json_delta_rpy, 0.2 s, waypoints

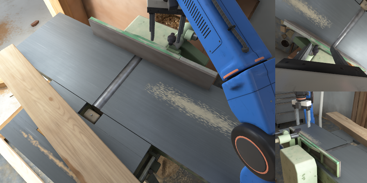R 919 -474 987, 0 1 -100, 91 41 0, 84. Camera 696 -12 1486, 32 -38 -87, -83 -56 -6

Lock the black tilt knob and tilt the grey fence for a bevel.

{"arm": {"position": {"x": -3.9, "y": -18.1, "z": 0.5}, "rotation": {"roll": -0.6, "pitch": -0.3, "yaw": -3.5}}}
